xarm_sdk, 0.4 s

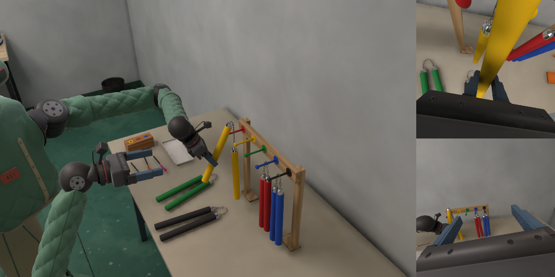R 758 39 603, 65 76 -7, 76 -64 13, 110. L 715 452 302, 50 28 -82, 64 -76 13, 27. Camera 1360 -663 1288, -42 71 -56, 88 48 -6
right.set_servo_cartesian([757.5, 38.9, 603.1, 119.8, -81.6, 110.0])
right.set_gripper_position(850)
left.set_servo_cartesian([715.2, 451.5, 301.8, 171.3, -34.0, 44.8])
left.set_gripper_position(205)

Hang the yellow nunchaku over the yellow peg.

right.set_servo_cartesian([757.6, 38.7, 603.0, 119.3, -81.6, 110.6])
left.set_servo_cartesian([727.3, 441.9, 304.7, 167.2, -34.2, 46.6])
left.set_gripper_position(116)
